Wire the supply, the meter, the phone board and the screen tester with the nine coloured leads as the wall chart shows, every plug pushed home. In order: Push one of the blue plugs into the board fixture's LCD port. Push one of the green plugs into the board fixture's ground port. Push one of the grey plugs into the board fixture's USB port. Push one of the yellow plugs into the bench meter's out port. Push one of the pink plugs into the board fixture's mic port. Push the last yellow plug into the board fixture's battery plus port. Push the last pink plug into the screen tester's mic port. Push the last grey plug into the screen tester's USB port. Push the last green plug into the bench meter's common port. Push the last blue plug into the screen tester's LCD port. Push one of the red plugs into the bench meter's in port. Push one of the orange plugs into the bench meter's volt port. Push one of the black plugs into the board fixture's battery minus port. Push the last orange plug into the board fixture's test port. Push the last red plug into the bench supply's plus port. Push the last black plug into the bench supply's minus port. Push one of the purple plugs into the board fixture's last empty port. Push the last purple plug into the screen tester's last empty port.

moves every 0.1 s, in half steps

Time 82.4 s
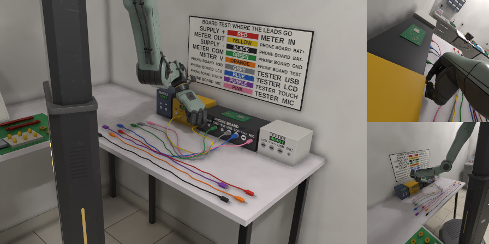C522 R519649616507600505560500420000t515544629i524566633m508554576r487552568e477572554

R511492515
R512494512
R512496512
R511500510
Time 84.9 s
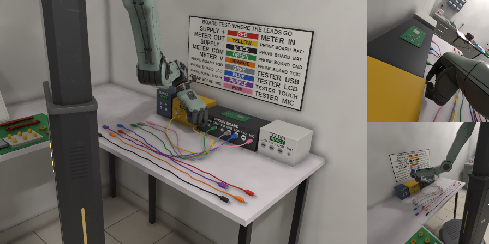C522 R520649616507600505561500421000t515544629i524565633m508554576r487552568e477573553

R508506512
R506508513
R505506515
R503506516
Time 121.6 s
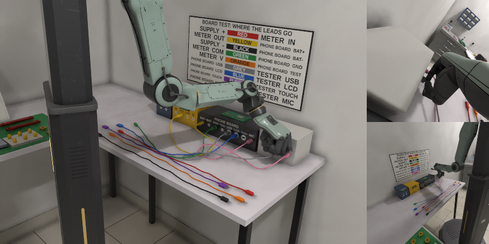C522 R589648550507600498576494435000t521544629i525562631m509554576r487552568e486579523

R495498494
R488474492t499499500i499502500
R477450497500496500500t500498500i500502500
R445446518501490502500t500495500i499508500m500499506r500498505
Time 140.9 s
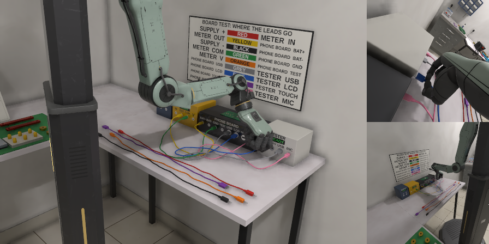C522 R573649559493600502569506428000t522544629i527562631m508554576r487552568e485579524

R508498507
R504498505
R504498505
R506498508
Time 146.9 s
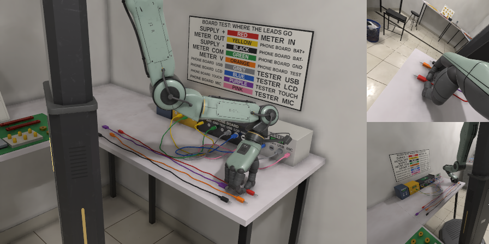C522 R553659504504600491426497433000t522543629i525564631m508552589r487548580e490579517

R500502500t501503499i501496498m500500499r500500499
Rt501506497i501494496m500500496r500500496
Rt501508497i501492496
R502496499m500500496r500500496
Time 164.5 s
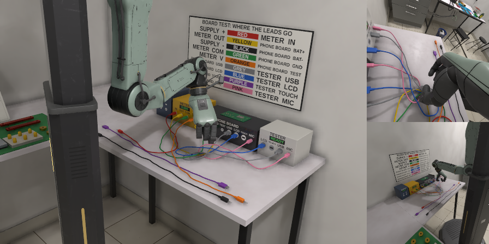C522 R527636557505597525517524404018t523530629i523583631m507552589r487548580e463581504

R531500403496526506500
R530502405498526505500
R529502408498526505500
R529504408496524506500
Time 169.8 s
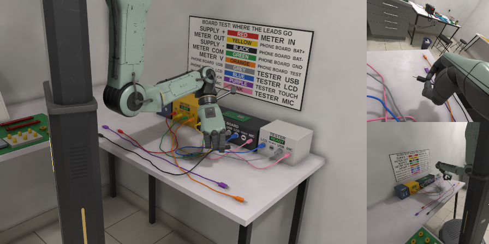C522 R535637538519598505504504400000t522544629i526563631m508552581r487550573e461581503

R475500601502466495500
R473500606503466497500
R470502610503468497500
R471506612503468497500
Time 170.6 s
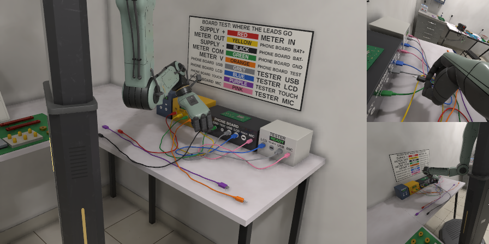C522 R524641585522597514550501413000t522544628i526563631m508552581r487550573e471581519

R482528576501480497500
R487526559502484499500
R491522543502488499500
R493518529502492499500
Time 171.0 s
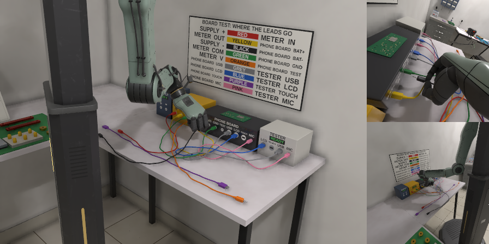C522 R521647599522596516560499420000t522544628i526563631m508552581r487549573e472580529

R495512518
R498506510501496502500
R500504504
hold
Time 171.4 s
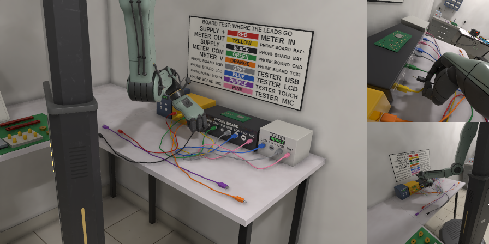C522 R520649602521596517562500422000t522544628i526563631m508552581r487549573e472580530

hold
hold
R506500508496502506500
R512500517490504513500
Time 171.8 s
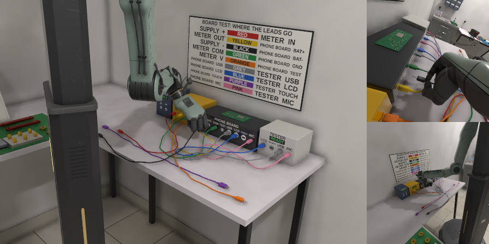C522 R521649603518597515561500421000t522544628i526563631m508552581r487549573e472579532

R515502519488504516500
R514502518489504514500
R510500513
R506498508
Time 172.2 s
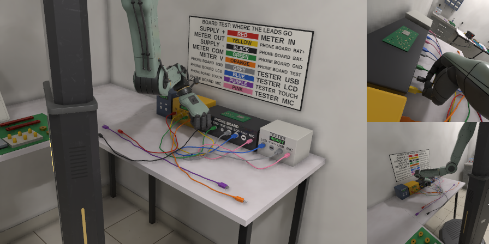C522 R523649606511599508560500420000t522544628i526563631m508552581r487549573e475577541

R507498506
R509498509
R509500511
R509500511
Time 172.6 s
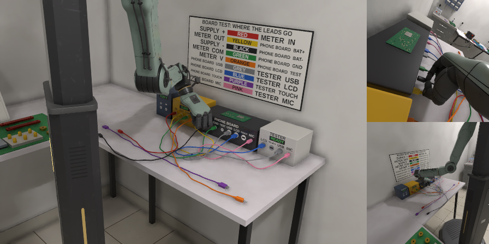C522 R524649607511599508560500420000t521544628i526563631m508552581r487549573e476576543

R510498513
R511498515t502505498i501495497m500501499r500501499
R512498517
R513498518t502506497i501493496m500501498r500501498
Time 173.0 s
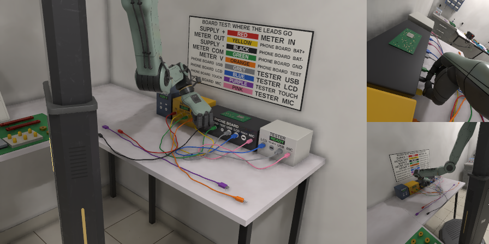C522 R525649609511599508560500420000t521544628i526563631m508553581r487550572e477576545

R513498520t502507497m500500497r500501497
R512498517
R509498516t503507497i501492496m500500497r500501498
R509498516
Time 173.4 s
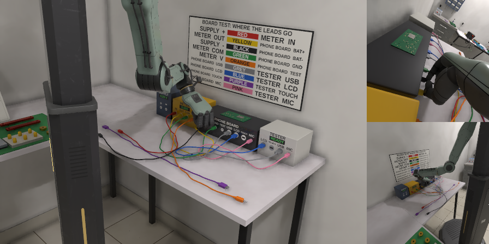C522 R526649609511599508560500420000t520545628i525564631m508553577r487552569e477575546

hold
Ri502491495r500500499
hold
R505498506t503501499i501498497m500500502r500499502
R501498497t503492501i499510499m500499508r500499506
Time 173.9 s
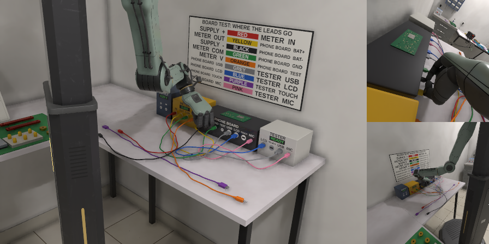C522 R526649609511599508560500420000t520545629i525564631m508553578r487551569e477575546

R498498495t502486501i497518499m500499511r500496509
R497496493t502486501i497518500m500500507r500497508
R494474487500500500500t501487502i498512500m500500506r500499506
R495452474502500499500t502491500i500503500
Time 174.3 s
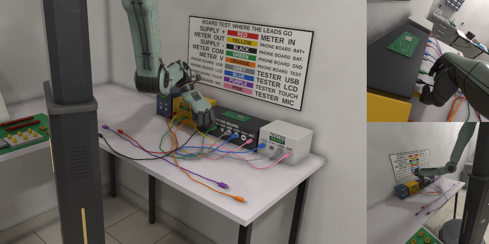C522 R525644607511599509560500420020t522529630i523584630m508552588r487548579e476577543

R502448442504508500500t500498499
R510454410506516499500t500502499
R516472385506522499500
R522492374506528499500t500502500
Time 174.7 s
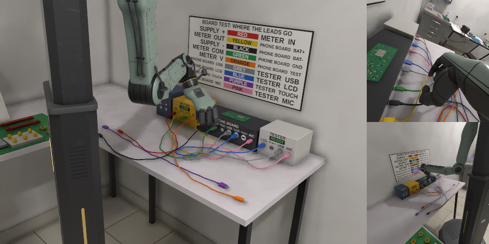C522 R528636586512598513549505413019t522529629i523583630m508552590r487549580e473580526

R525502370504532500500
R525504370503534501500
R525504370503538501500
R525502370503540501500
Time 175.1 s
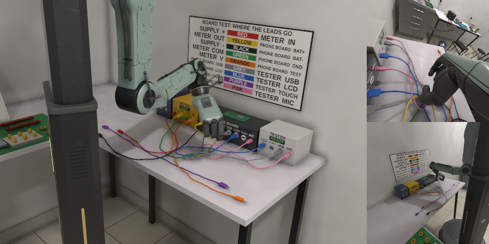C522 R534636558514598513524509403019t522530629i523583630m508552590r487549580e467581510

R523500376501538502500
R521502385500536500500
R520504393500534500500
R518508398500534500500
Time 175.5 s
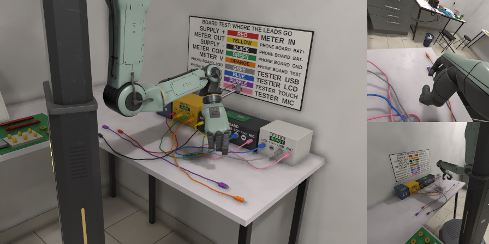C522 R539637534516598512498512401019t522530629i523583630m508552590r487549580e460581504

R517510400499534498500
R511516398497536499500
R509524397496540500500
R506530410493544503500
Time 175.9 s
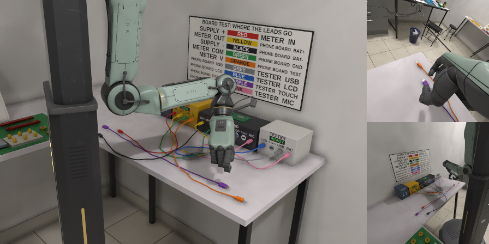C522 R542641512518598507470512405019t522530629i523583630m508552590r487549580e456580507

R499532430491548509500
R497530449490546511500
R496528462490538513500
R497524473493528510500
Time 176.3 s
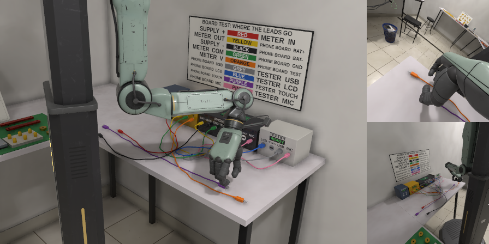C522 R541648501510599497442503419019t522530629i523583630m508552590r487549580e465581511

R497520479496520506500
R498514486498514505500
R501508493
R501502497
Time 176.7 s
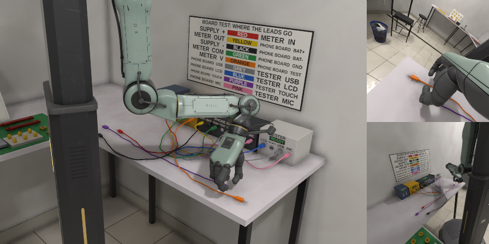C522 R541651498507600495435500424019t522530629i523583630m508552590r487549580e470581513

R499500498
hold
hold
hold
R507514492t500503500i500497501
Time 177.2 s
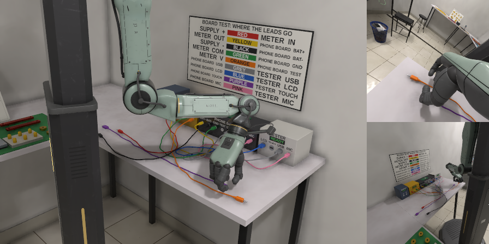C522 R540651498507600495435500424019t522530629i523583630m508552590r487549580e470581512

R514526483500498500500t500504500i500495501
R514530483497496499500t500504500i500495500
R508528488t500503500i501494500
R502522495500498500500i501494500
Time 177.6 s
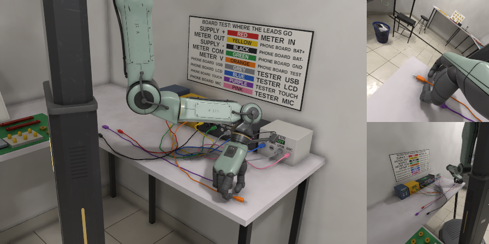C522 R543657494507600494437500423011t523534629i523577631m508552590r487549580e472581513

R499514498t500502500i501495500
R500508500t500503500i501494500
R500504500t500503500i501495500
Rt499503500i500495500
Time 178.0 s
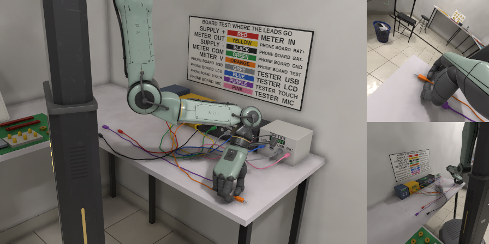C522 R543659494507600494437500422004t523537629i525569631m508552590r487549580e473581513

R500502500t500503500i500495500
Rt500504500i500495500
Rt500504500i500496500
Rt500505500
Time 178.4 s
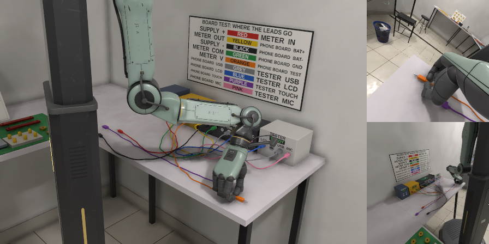C522 R543659494507600494437500422000t522541629i525564631m508552590r487549580e473581513

Rt500500499i500499500
Rt501503498i501496498m500500498r500500499
Rt501506497i502493496m500499496r500500496
Rt501508497i502492496
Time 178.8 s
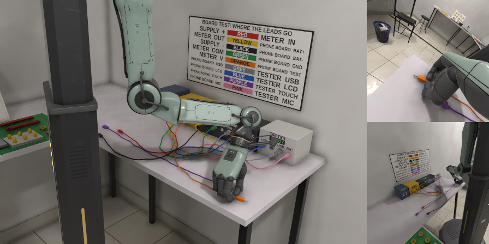C522 R543659494507600494437500422000t523543628i526562630m508552588r487549578e473581513

R502496499m500500496r500500496
R502488499m500500496r500500497
R500474500499494498500t501506498i500494497m500500496r500500497
R498462505499486498500t500504499i499496498m500500496r500500497
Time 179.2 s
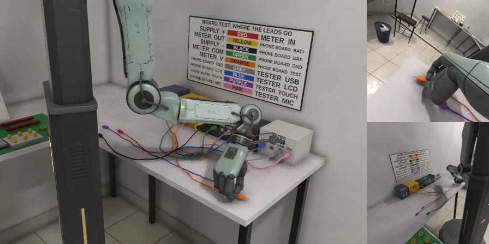C522 R543656494508600494439500421000t523543628i527562631m508552583r487549574e471581513

R496450520498476496500
R496444535498470495500m500501499r500501499
R494446560498464495500
R490450581498460495500m500501502r500501501
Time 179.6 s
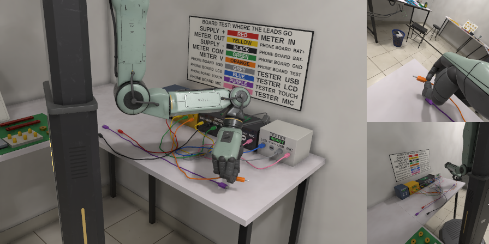C522 R542644502512599495457501410000t522543629i525562631m508552580r487549572e463581511

R491462592498460495500
R491476596500462496500
R490484599502462495500
R490490599502462495500
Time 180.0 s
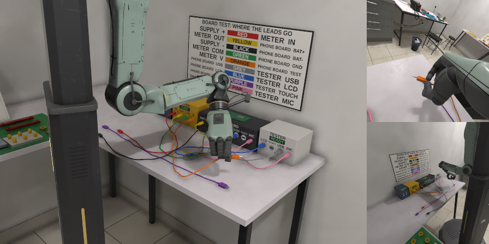C522 R540638523518598498486500401000t522543629i525562631m508553582r487550572e460581506

R489492602503462497500
R488496611503460497500
R489500617503460497500
R487504618503460497500
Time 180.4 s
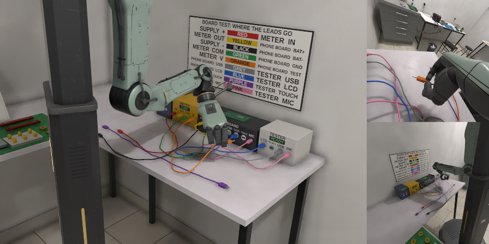C522 R538637547521598503515500401000t522543629i525562631m508553582r487550572e465581507

R487510618503458497500
R489516617503458497500
R489522612503462497500
R490528599505466496500
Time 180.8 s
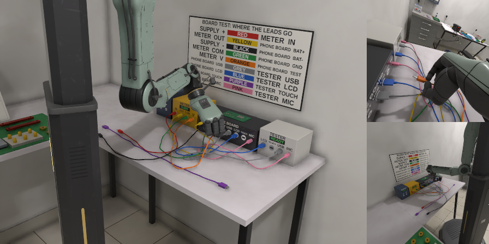C522 R535640572523597510544499410000t522543629i525562631m508553582r487550572e470581514

R492532580504472498500
R494530560504478498500
R496524545504484498500
R496520530503488501500
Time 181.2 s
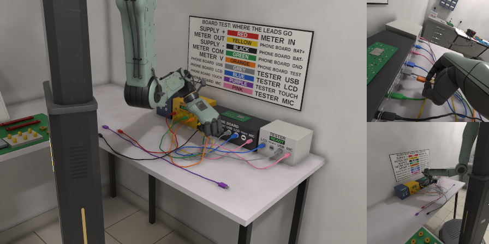C522 R534646587523596515558499419000t522543629i525562631m508553582r487550572e472581520

R498514521503492501500
R500508509
R500504504
hold
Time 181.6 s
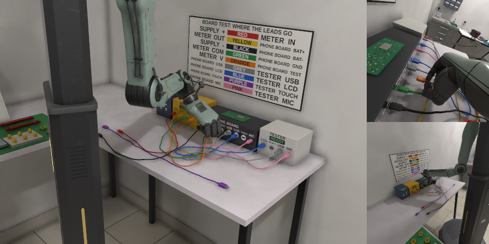C522 R533649590522596516561500421000t522543629i525562631m508553582r487550572e472581522

hold
hold
R505500506494500507500
R511500515490502513500
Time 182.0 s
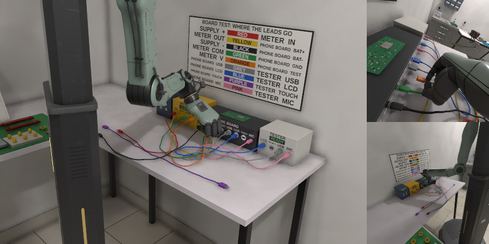C522 R534649591519597514561500421000t522543629i525562631m508553582r487550572e473581523

R514502518489504516500
R511504515489504516500
R509500511
R508498507
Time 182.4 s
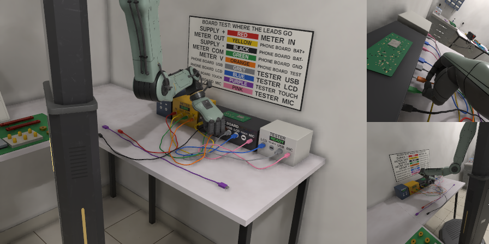C522 R536649593510599508559500420000t522543629i525562631m508553582r487550572e477579532

R508498507500500500500
R509498509
R509500509
R509498511
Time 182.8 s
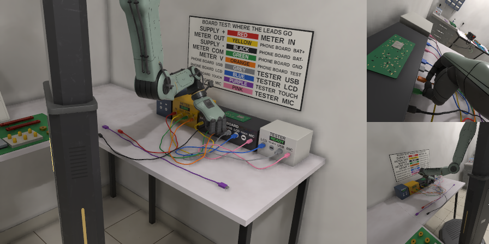C522 R537649595510599508559500420000t521543629i525562631m508553582r487550572e478579534

R510498513
R511498515
R511498515t502505498i501495497m500500499
R513498518
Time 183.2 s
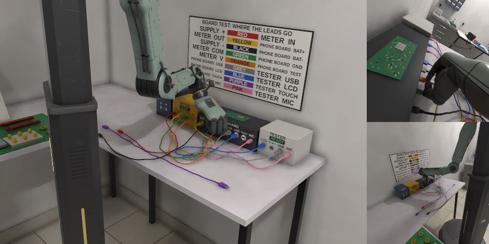C522 R538649596510599508559500419000t520544629i525563631m508553581r487550572e479578536

R513498520t502506497i501493496m500500498r500500498
R513498518
R511498515t503507496i502491495m500500497r500501497
hold
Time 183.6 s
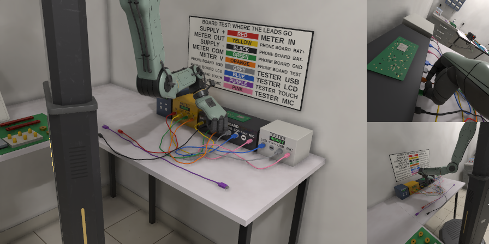C522 R539649597510599508559500419000t521544629i525563631m508553579r487551570e479578537

Rm500501497r500501498
hold
R509498516
R505498506t502502499i500498497m500499502r500499502
R501498497t502493501i499510499m500500507r500499506
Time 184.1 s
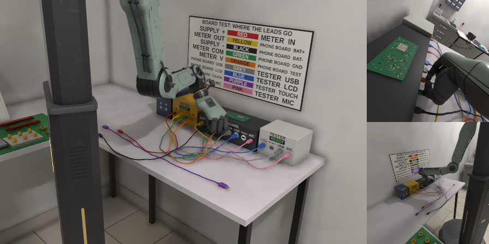C522 R539649597510599508559500419000t521544629i525563631m508554577r487551569e479578537

R498500495t502488501i498518499m499499512r500500508
R494496492t501487501i497519501r500499507
R485474491498498501500t501487502i498513501m500499506r500498505
R474450492498492501500t500493499i499504500m500500502r500498503
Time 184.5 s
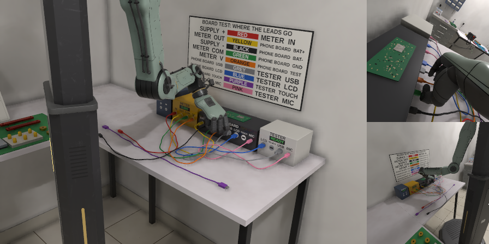C522 R538646595510599508560500420018t522531630i523583631m508552589r487549578e478579534

R444444497501474502500t500499499r500499502
R411454498502458504500i500499500
R398474502502450504500i500499500
R395492505500446504500t500501500
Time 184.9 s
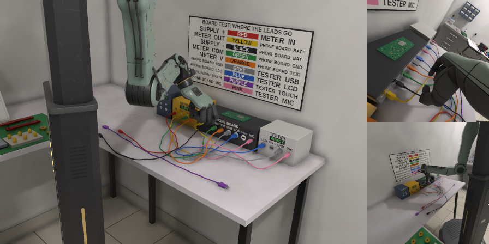C522 R521636595506599511579502439019t522529629i523583630m508552590r487548580e471581521

R397500509500446504500
R397502511500446504500
R397502511501444506500
R397502509501444506500
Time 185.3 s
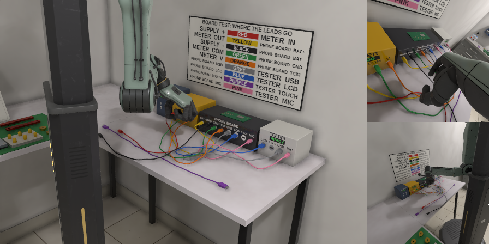C522 R498636598499599511597503477019t522530629i523583630m508552590r487548580e469581508

R394502508501446506500
R395504510499446507500
R397510511498444505500
R397516511498444505500
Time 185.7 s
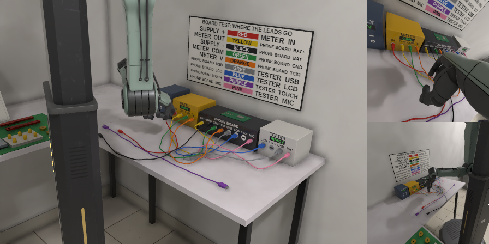C522 R475637599493599508598505518019t522530629i523583630m508552590r487548580e472581502

R395526510498446505500
R397534511498446505500
R413540511498454505500
R429540508498464505500
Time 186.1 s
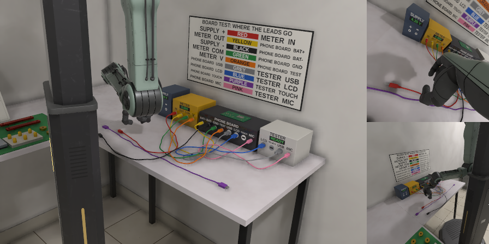C522 R453644601489599503584508553018t522530629i523583630m508552590r487548580e473581503

R450534505498474505500
R469528503500482504500
R481518502502488504500
hold
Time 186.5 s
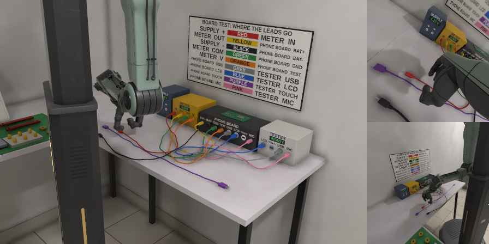C522 R445650602487599500575510565018t522530629i523583630m508553590r487548580e473581504

hold
R500500500
hold
hold
R487514515t500501500i500498500
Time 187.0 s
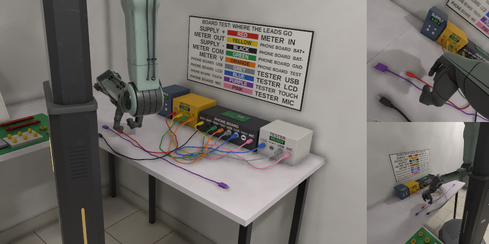C522 R445650602486599500575510565018t522530629i523583630m508553590r487548580e473581504

R476526530497502499500t500504500i501495500
R476530535t500504500
R482528528500502500500t500504500i501495500
R489522516i500495500
